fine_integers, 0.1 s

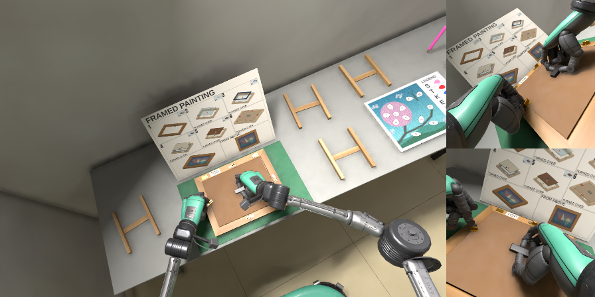R 649 -4 18, 3 40 -92, 100 2 4, 4, tips 19 33 105, 19 60 108, 6 45 63, -10 43 56, -22 42 51. L 654 125 37, 28 -28 -92, -82 42 -38, 0, tips 21 -44 80, 17 -51 125, 6 -44 74, -10 -40 67, -22 -38 60. Base. Camera 380 13 1009, 42 -2 -91, -37 -92 -15
64878,-444,1806,-19773,-20458,-4548,435,1886,3319,10482,1865,6012,10758,623,4496,6329,-1002,4343,5597,-2210,4190,5081,65373,12461,3718,-15240,25677,-5940,0,2083,-4425,8023,1671,-5054,12530,623,-4352,7416,-1024,-4038,6659,-2248,-3844,5961,0,0,0

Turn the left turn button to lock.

65151,-583,1573,-19773,-20458,-4546,0,2002,4988,9740,2179,4114,9609,625,4494,6339,-1011,4362,5573,-2158,4141,5116,66000,12584,3379,-15281,25730,-5836,0,2095,-4391,7987,1619,-5072,12543,649,-4311,7441,-1027,-4038,6649,-2228,-3850,6035,6,-7,-5
